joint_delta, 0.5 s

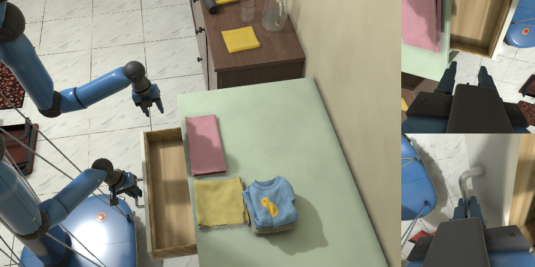R joints -53 -9 82 -21 -61 -29, 329 -3 720, 38 -1 -92, 92 1 38, 12. L joints 4 -4 115 1 -101 -94, 441 238 915, 17 0 -99, -99 1 -17, 47. Torso joints 755. Base. Camera 535 -806 2172, 4 58 -81, 99 -14 -5

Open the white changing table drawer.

R492490518523482501490 L500499501500500500500 B500500500
